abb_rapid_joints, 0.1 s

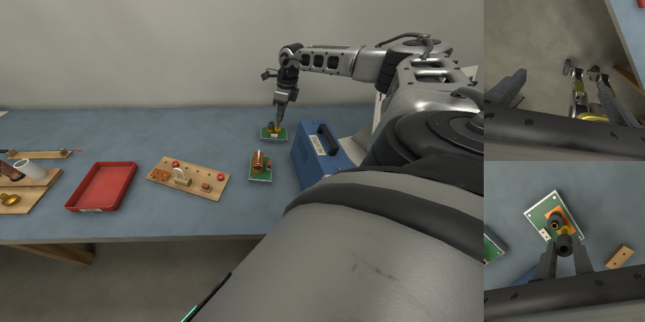R joints 85 79 -95 74 -88 80 -26, 409 -554 97, 0 0 -100, 36 -93 0, 24. L joints -9 123 27 121 126 -86 41, 324 291 314, 0 0 -100, 0 -100 0, 110. Torso joints 473. Base. Head -43 49. Camera 97 -53 483, 48 -45 -75, -69 -73 0
T_ROB_R: MoveAbsJ [84.7,78.5,-95.4,73.8,-88.1,79.6,-26.1], vmax, fine, tool0;
T_ROB_R: g_MoveTo 23.6;
T_ROB_L: MoveAbsJ [-9.0,123.3,27.4,121.2,126.1,-85.7,40.7], vmax, fine, tool0;
T_ROB_L: g_MoveTo 110.0;
Set_torso [472.7];
Set_base [0.0,0.0,0.0];
Set_head [-43.4,48.9];

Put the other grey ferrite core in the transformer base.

T_ROB_R: MoveAbsJ [83.8,78.0,-95.6,73.1,-87.9,78.5,-26.4], vmax, fine, tool0;
T_ROB_R: g_MoveTo 18.0;
Set_base [0.0,0.1,0.0];
